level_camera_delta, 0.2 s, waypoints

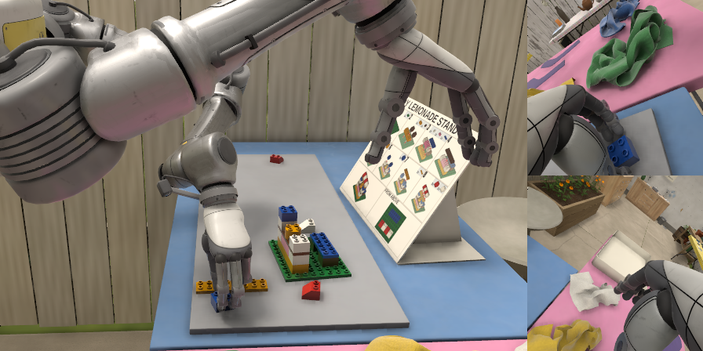R 192 186 616, 0 100 0, 100 0 8, 104, tips 9 -10 133, 25 112 135, 7 113 135, -11 113 131. L -59 499 801, 0 100 0, -38 0 93, 41, tips 14 -22 134, 26 -79 135, 7 -79 135, -11 -43 71. Base. Camera 538, 1 34 94, 100 -2 0

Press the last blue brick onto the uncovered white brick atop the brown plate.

R500500500 L500504500500500500487t501492500i500508500m500508500r500500500 B500500500
